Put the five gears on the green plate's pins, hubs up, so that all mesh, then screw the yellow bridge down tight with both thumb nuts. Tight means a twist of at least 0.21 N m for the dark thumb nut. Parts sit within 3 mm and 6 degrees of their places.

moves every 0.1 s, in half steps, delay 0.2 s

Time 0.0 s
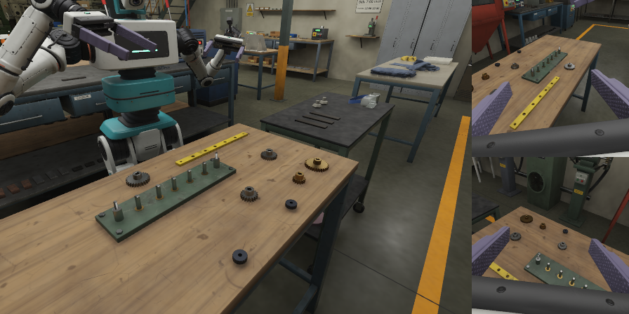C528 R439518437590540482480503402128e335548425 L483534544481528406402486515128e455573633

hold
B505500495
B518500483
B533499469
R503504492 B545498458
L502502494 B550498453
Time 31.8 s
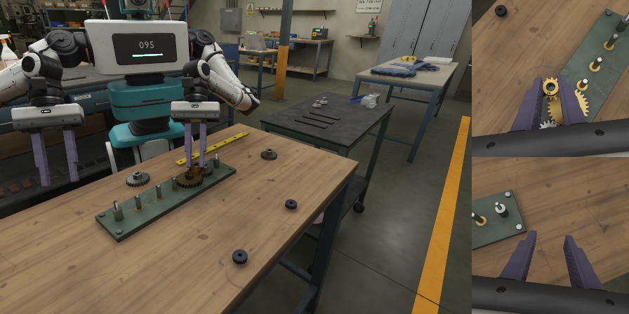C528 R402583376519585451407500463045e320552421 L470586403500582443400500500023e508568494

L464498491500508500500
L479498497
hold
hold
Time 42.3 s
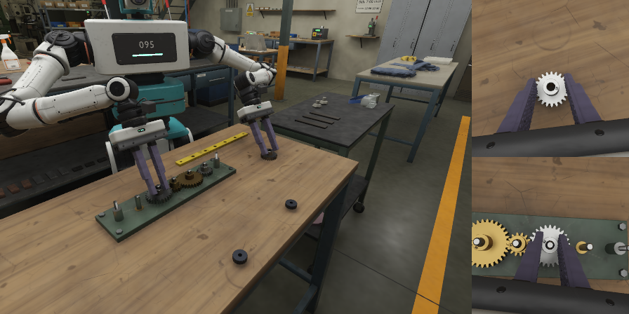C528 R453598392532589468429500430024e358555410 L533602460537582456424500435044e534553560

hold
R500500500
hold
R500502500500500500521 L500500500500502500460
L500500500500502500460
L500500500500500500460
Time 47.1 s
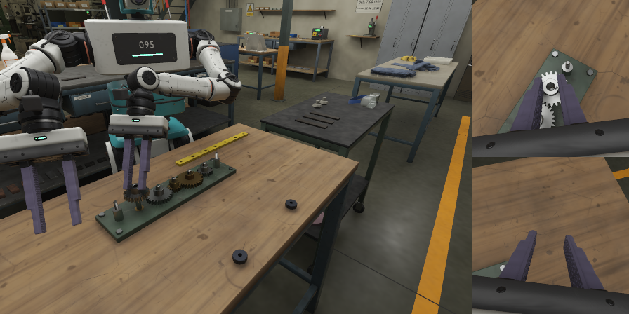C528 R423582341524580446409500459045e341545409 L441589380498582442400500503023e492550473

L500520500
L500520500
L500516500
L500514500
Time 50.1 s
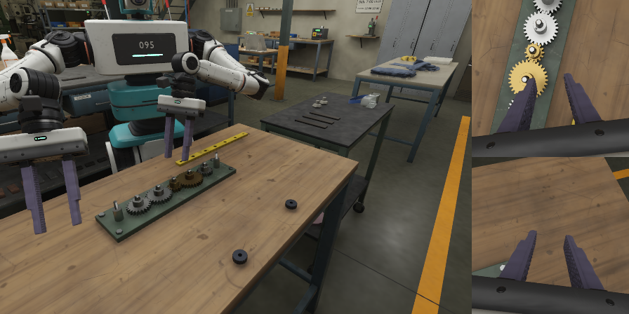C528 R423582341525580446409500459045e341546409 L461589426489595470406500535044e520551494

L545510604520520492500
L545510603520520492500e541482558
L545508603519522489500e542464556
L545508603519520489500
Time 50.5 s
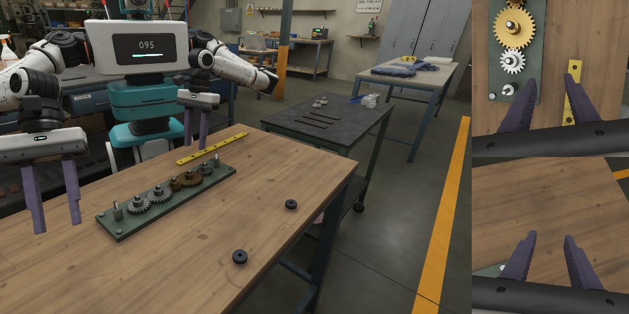C528 R423582341525580446409500459045e341546409 L471591449491598484413500550044e530548507

L543506595516518490500e530474557
L536506580515516492500e528466552
L529504563512514493500e520474541
L522504546509510495500e508488529
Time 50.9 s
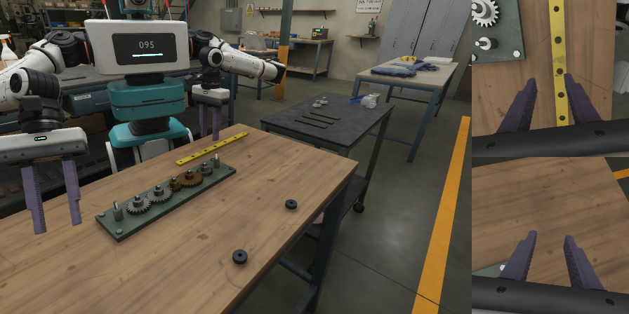C528 R423582341524580446409500459045e341546409 L480592469497600495421501562044e538541520

L515504529506506496500
L506500514
hold
hold
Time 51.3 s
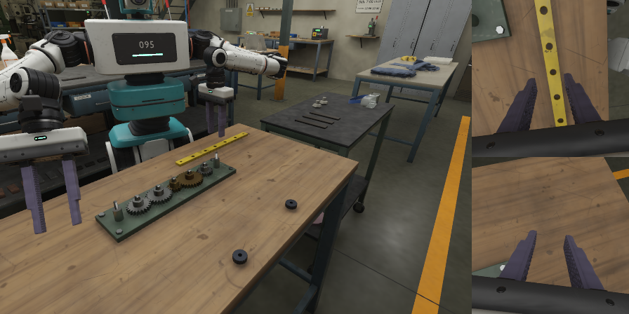C528 R423582341524580446409500459045e341545409 L483593476500600500425500566044e539539524

hold
L498516499500500500504
L497534501
L496542503
L496544503500498500500
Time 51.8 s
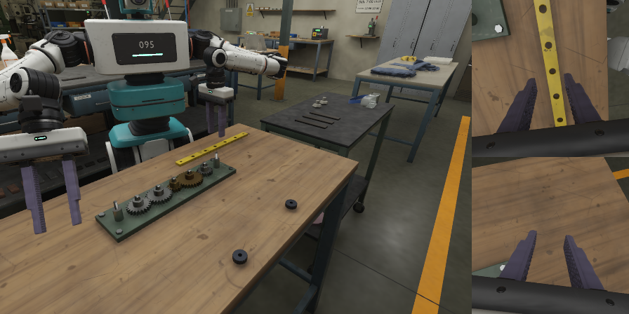C528 R423582341524580446409500459045e341545409 L483595476500600500425500566044e539541525

L497540501
L498534499
L498526499
L500518500
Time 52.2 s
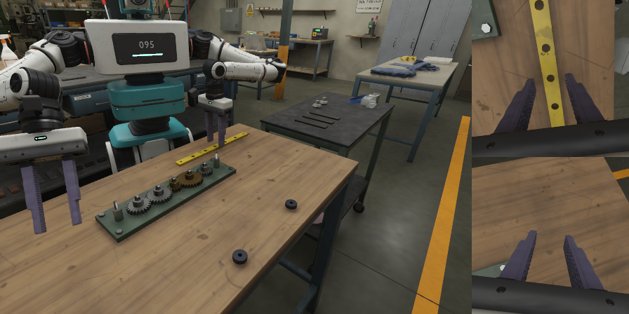C528 R423582341524580446409500459045e341545409 L482604476500600500424500565048e538545526

L500510500
hold
hold
L500500500500500500460
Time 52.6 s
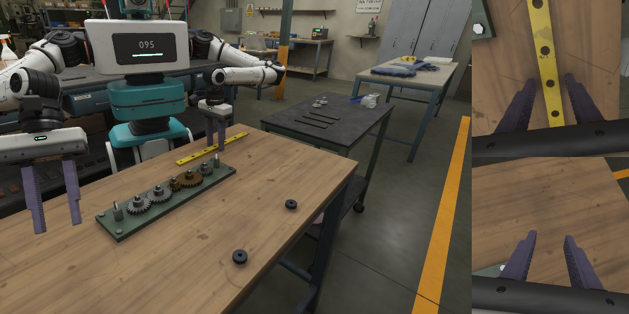C528 R423582341524580446409500459045e341545409 L482608476500600500424500565048e538546527

L500500500500500500460
L500500500500500500460
hold
L500500500500500500460
hold
L500496500
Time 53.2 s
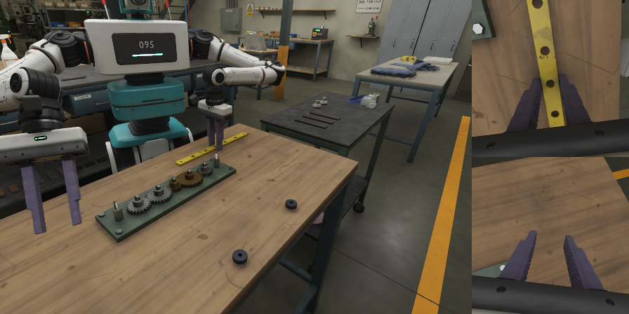C528 R423582341524580446409500459045e341545409 L482608476500600500424500565026e538546527

L501484498
L497470492
L489462477
L483462458
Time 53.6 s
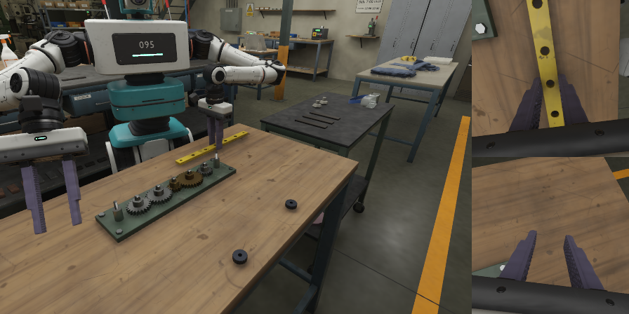C528 R423582341524580446409500459045e341545409 L482605476500600500424500565026e538545525

L475468437
L467474422e473488415
L464478415e468470411
L463480413e466468419
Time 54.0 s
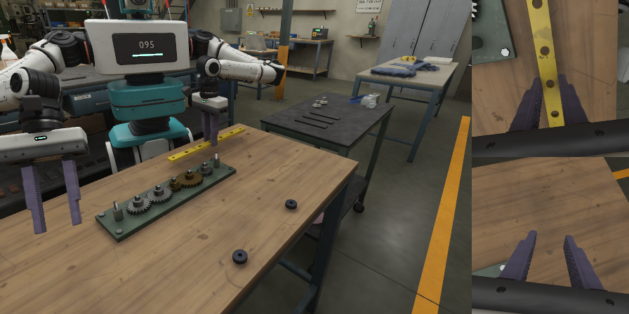C528 R423582341524580446409500459045e341545409 L477598463500600501424499565026e533543510

L463480413
L462480410
L463480408497498501500
L464480411
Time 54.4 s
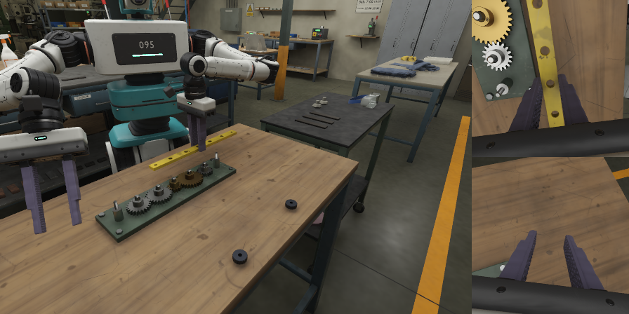C528 R423582341524580446409500459045e341545409 L468593443500600501424499565026e523538491

L465482413
L465482416
L471484428
L476486439
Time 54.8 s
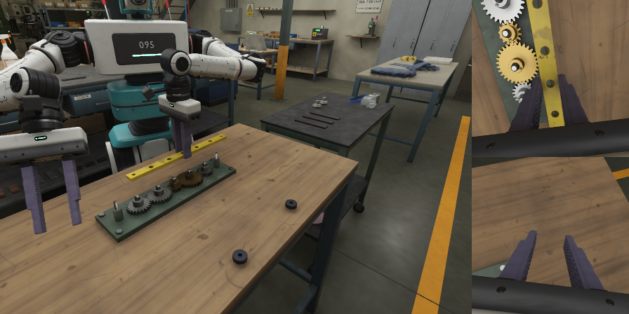C528 R423582341524580446409500459045e341545409 L460589424500600501424499565026e510534478

L483490454
L487492467
L493496483
L498498495
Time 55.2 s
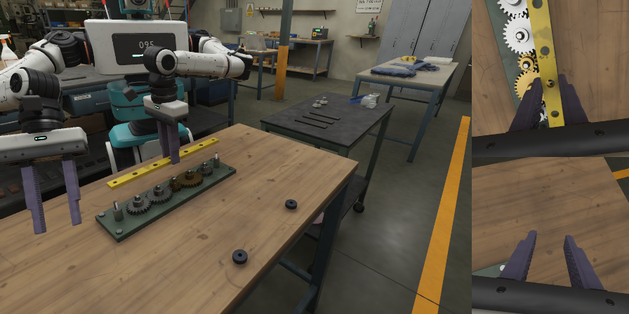C528 R423582341524580446409500459045e341545409 L456587413500600501424499565026e501531472

hold
hold
L506500487
L513502473
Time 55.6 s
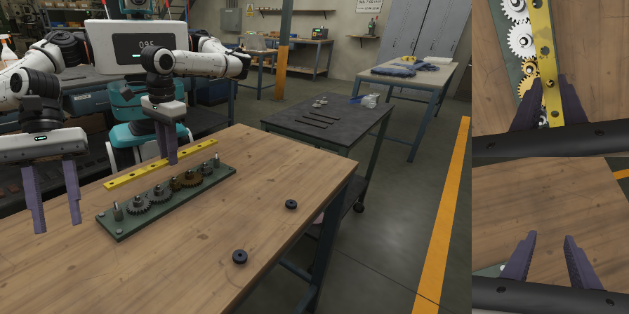C528 R423582341524580446409500459045e341546409 L455587412500600500424500565026e500531472

L517502466
L516504468
L512506475
L508508484
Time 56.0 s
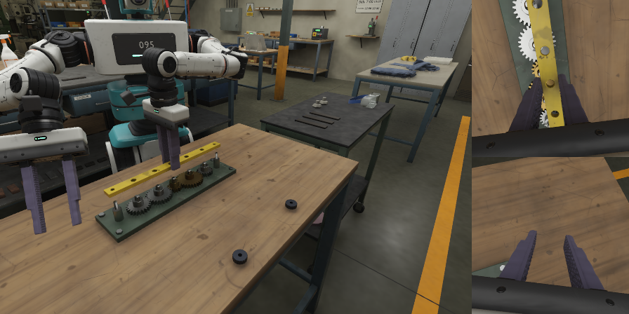C528 R423582341524580446409500459045e341546409 L459588406499600501424499565026e497530470

L504510493
L501510498
L500510500
L499510502
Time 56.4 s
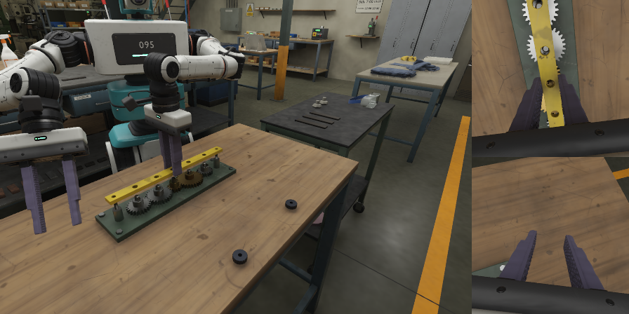C528 R423582341524580446409500459045e341546409 L460590403500600500424500565026e495530469

L499510502
L500510500
L500510500
L500510500
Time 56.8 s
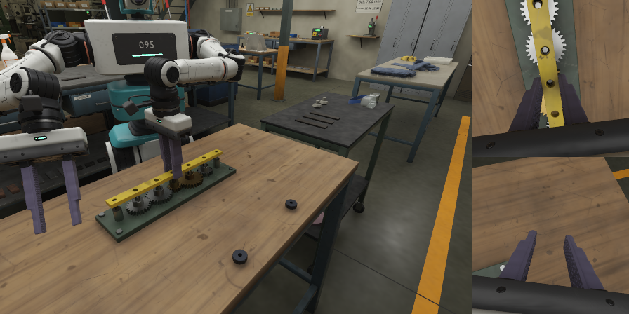C528 R423582341524580446409500459045e341546409 L460593404500600500424500565026e496531469

L500508500
L500508500
L500508500
L500506500
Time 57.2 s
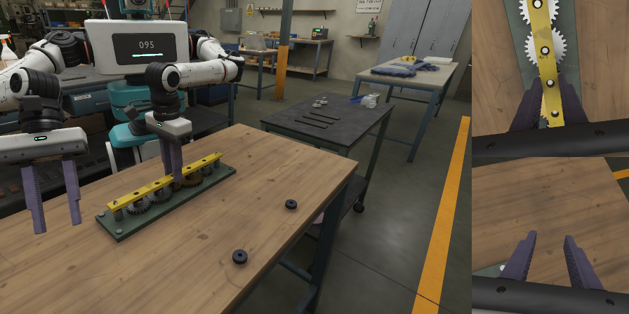C528 R423582341524580446409500459045e341546409 L460595404500600500424500565026e495533469

hold
hold
L500502500500500500524
hold
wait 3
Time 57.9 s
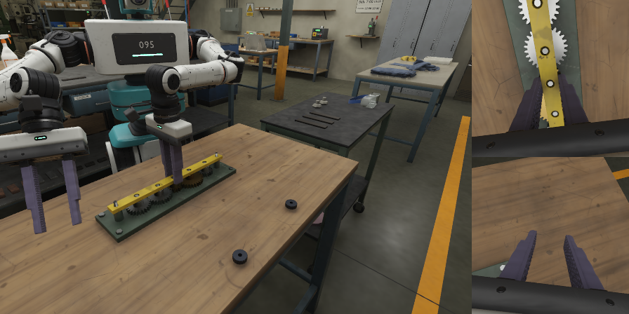C528 R423582341524580446409500459045e341545409 L460596403500600500424500565026e495533470

hold
hold
hold
L500496500
L502486501500498500500
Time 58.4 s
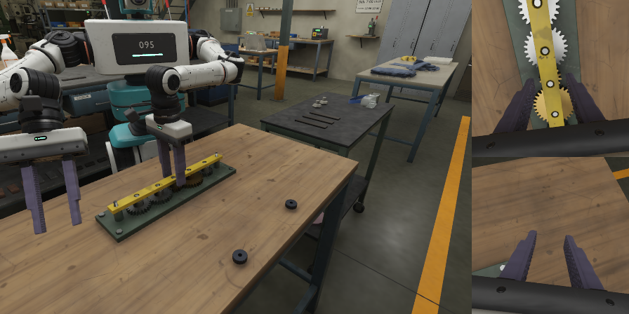C528 R423582341524580446409500459045e341546409 L460597403500600500424500565050e495533470

L503474499497496501500
L507472495494490504500
L512476490489484508500
L518480486486478511500
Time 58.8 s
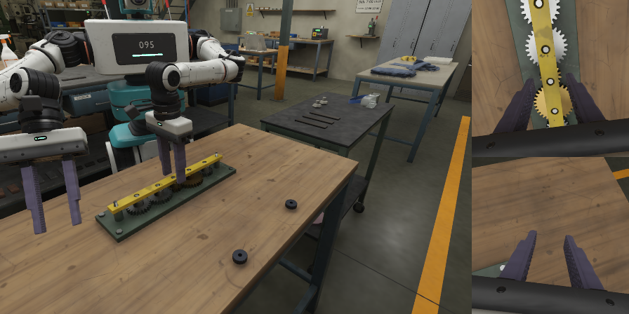C528 R423582341524580446409500459045e341546409 L460593403499600498422500563050e497531470

L526482484484474510500
L529484481482472509500
L529488481481472511500
L532490480479472510500
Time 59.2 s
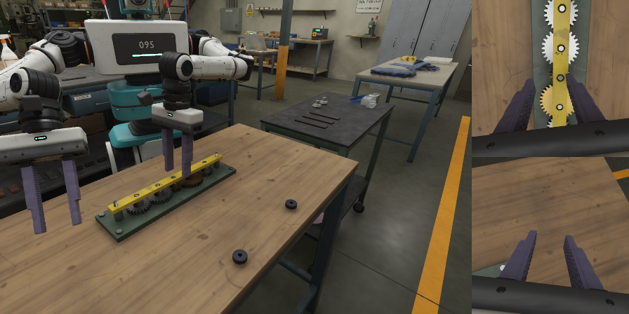C528 R423582341524580446409500459045e341546409 L465588400493599486412501548050e506532475

L534492481480472508500
L535492479479472506500
L535492479479472506500
L535492479480472504500
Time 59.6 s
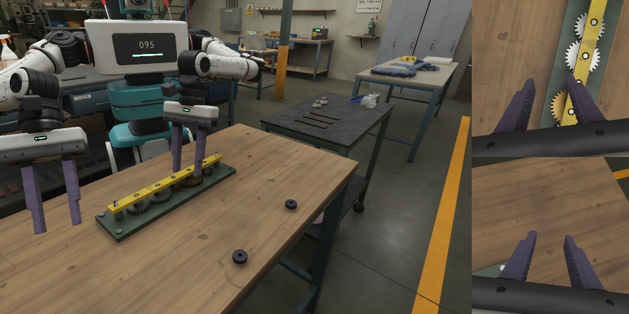C528 R423582341524580446409500459045e341546409 L473586395492594467403500524050e515535482

L537490480479472503500
L537490480479474501500
L536492482479474501500
L530494484482476500500
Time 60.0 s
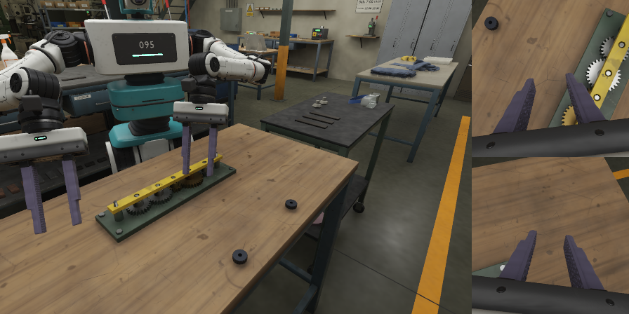C528 R423582341524580446409500459045e341546409 L480584391497588453400500506050e520537487

L527494486486480497500
L521494490487486498500
L514496494492490498500
L508498497496494498500
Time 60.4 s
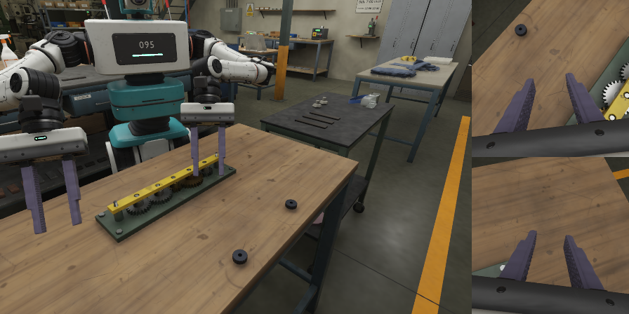C528 R423582341524580446409500459045e341546409 L486582387506582443401500489050e522539490

hold
hold
hold
B502500505
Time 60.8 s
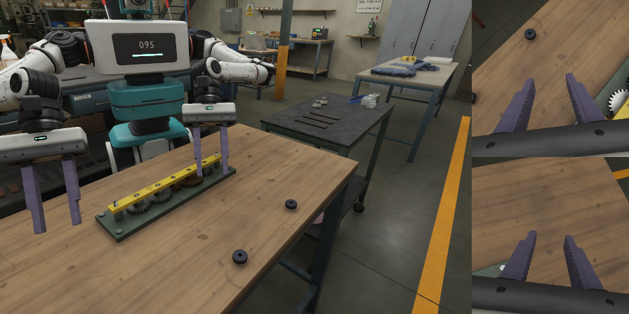C528 R423582341524580446409500459045e341546409 L488582387509580441401500485050e522539490

B508500519
L503502499 B516501537
R504502500 L507504499 B521501549
R506502501 B522501553
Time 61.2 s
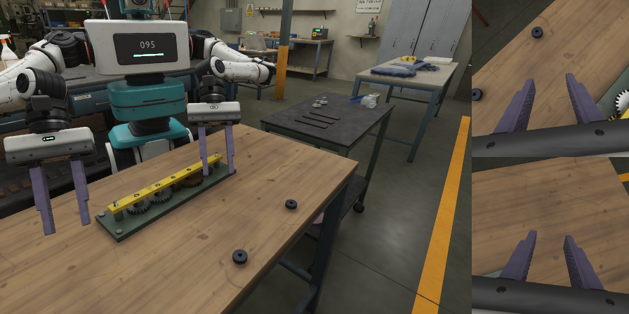C528 R435582339528580447411501454045e349546402 L497582389513580441402501479050e525539493

B520501547
B514500532
L497498500 B506500513
R494498498 L494498498
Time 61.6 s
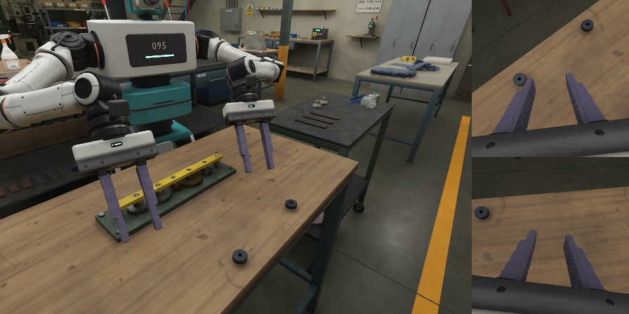C528 R467582338534581452419500442045e372546388 L521583396520580444406500466050e533539503

hold
hold
hold
hold
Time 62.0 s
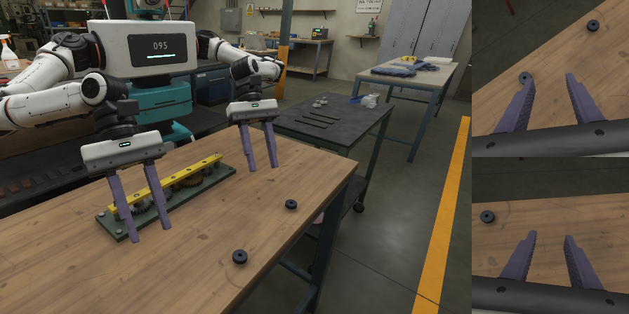C528 R466582338535580452419500442045e372545388 L520582396521580444406500466050e533539503

hold
R521506506500496500506 L515508497500498500500
R544512511500492500500 L532518492502496501500
R565518517502490501500 L546526490502494501500
R577520521502488501500 L553528487502492501500
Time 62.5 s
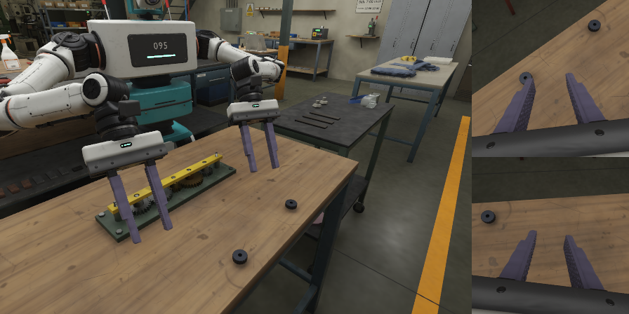C528 R469583339536580453420500440045e375546388 L522583395521580444406500465050e532540503

R586522526502486501500 L551528489503492500500
R589524526500486500500 L546526490503492500500
R583524524500486500500 L536520490
R571518519500488500500 L526514492500496500500
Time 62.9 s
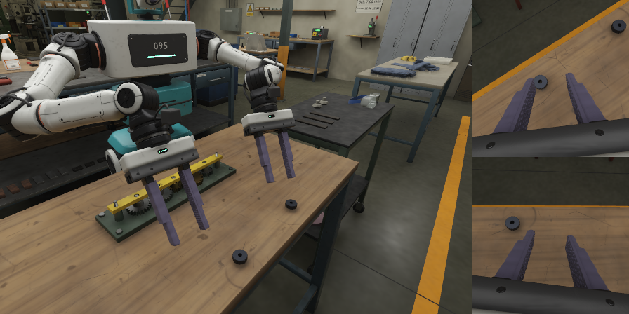C528 R487588343539582458426501433051e391548390 L534590393524582447409501460050e531541501

R553512516500490500500 L515506497
R536510512500494500500 L504502501
R518504506
hold
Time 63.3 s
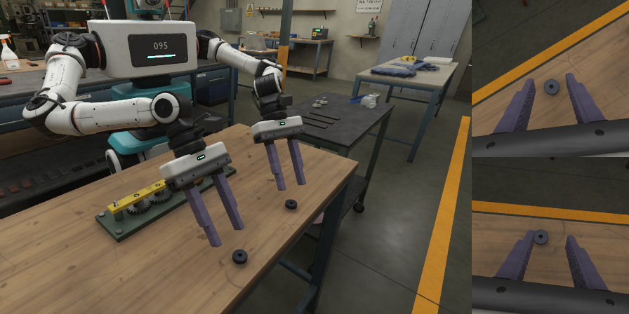C528 R501592347542582461432500427051e401548393 L538592391525582448410500457050e531542501

hold
R500500500500498500500
hold
hold
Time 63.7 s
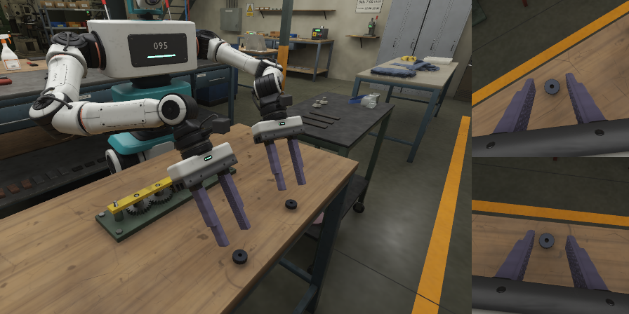C528 R502592348542582462433500426051e402548393 L538592391525582448410501457050e531542501

R506512495 L502512494
R513528493 L506528489
R516538492 L506538489
R515540491 L505538491
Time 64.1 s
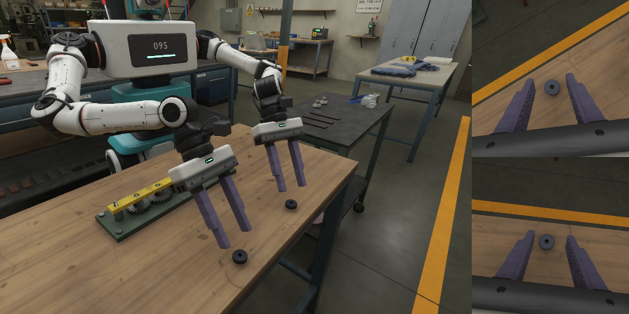C528 R504595347542582462433500426051e404548394 L539595390525582448410501457050e530543500

R511538496 L503536492500500500500
R505532496 L502532497
R501524498 L501524498
R500518500 L500516500
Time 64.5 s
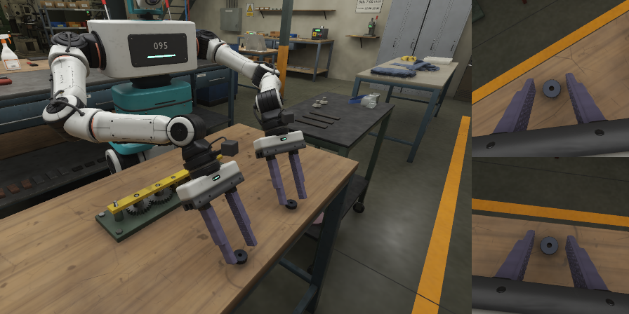C528 R506604346542582462433500426051e407550396 L540604389525582448410500457050e528546499

R500510500 L500508500
hold
L500500500
hold
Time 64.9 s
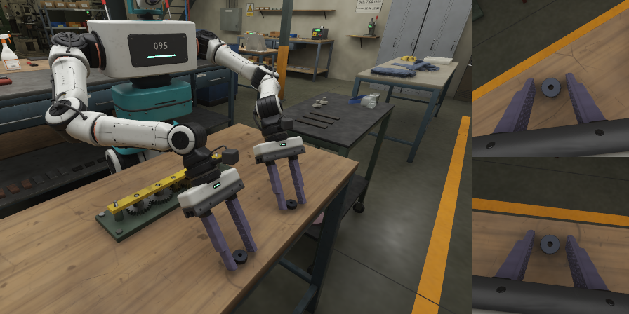C528 R506606346542582462433500426051e407551396 L540606389525582448410500457050e527547499

R500500500500500500460 L500500500500500500460
R500500500500500500460 L500500500500500500460
R500500500500500500460 L500500500500500500460
R500500500500500500460
R500500500500500500472 L500500500500500500471
hold
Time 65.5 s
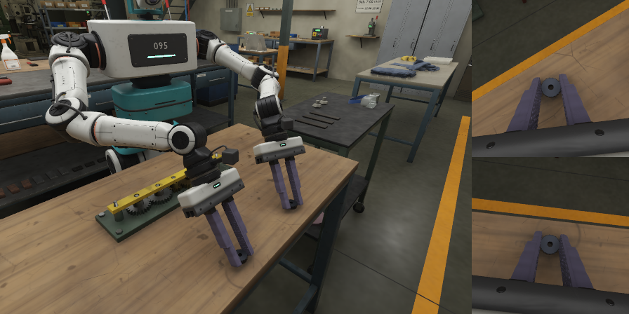C528 R506606346542582462433500426027e407551396 L540606389525582448410500457028e527547499

R500496500 L500498500
R500482500 L500484500
R497466500 L499468502
R482452507500502500500 L490454510500502500500
R466446514500504500500 L478448519500504500500
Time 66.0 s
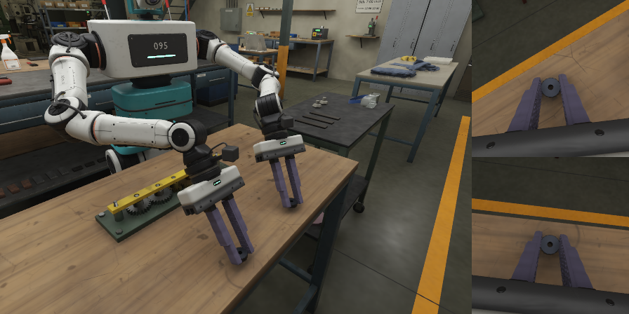C528 R506602346542582462433500426027e406550395 L540602389525582448410500457028e528546499

R442452523500506500500 L462450536500506500500
R421462530502508501500 L445460551502508501500
R409474536502510501500 L435472561502510501500
R404482540502510501500 L430480565502510501500
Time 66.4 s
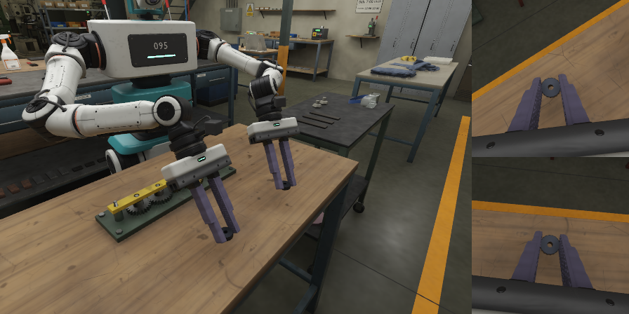C528 R494591351541582459430500429027e393549391 L532592397523582447408500461027e533543505

R401486540502510501500 L429484566502510501500
R401486540502510501500 L429484566502510501500
R403486541502510501500 L427486568502508501500
R403486541502510501500 L427486568502508501500e512494527
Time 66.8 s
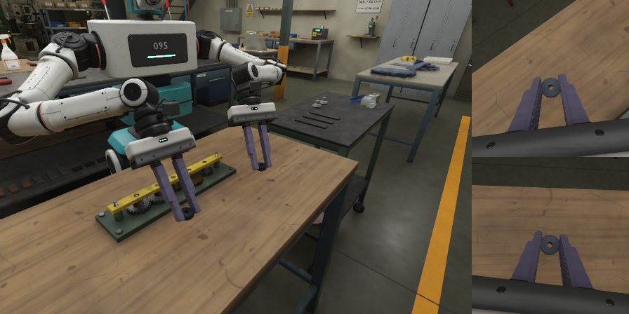C528 R473587359538581456424500435027e374550389 L516587411518582445405500468027e537543515

R401486540502510501500 L427484568502510501500
R401486540502510501500 L430484567503510500500
R404486540502510501500 L430488565503510500500
R408488538502510501500 L432490561502508501500
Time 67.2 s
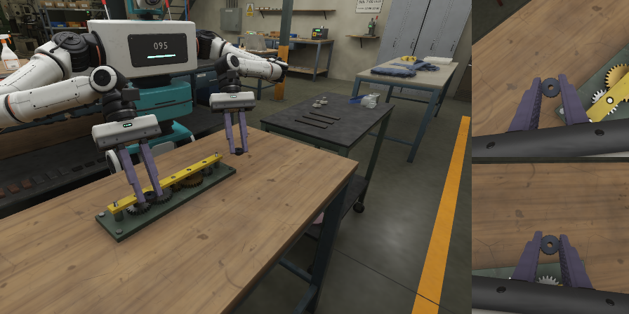C528 R451583369535581454420501440027e355546391 L500583426515582444403501475027e539542520

R419496533503508502500 L442496556502508501500
R432504526500508503500 L453504545500506500500
R454514517500506503500 L468516528500504500500
R474520510502504501500 L481520515502504501500
